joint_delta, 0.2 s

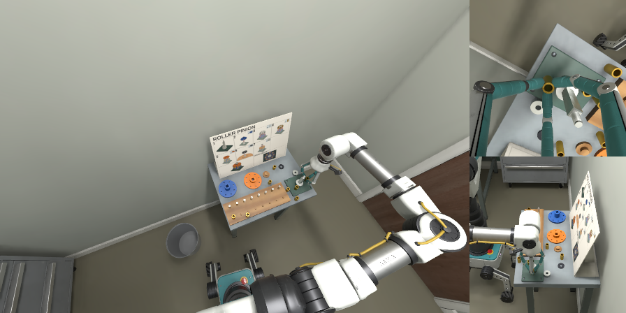R joints -8 104 14 96 -78 84 91, 479 -487 862, 0 1 -100, -14 99 1, 12, tips 0 -12 199, 11 7 199, -11 5 199. Torso joints 217. Base. Camera 195 -27 1723, 50 -12 -86, -24 -97 -1

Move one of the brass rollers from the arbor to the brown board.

R533524535483528569467489t500509497i487490494m514494495
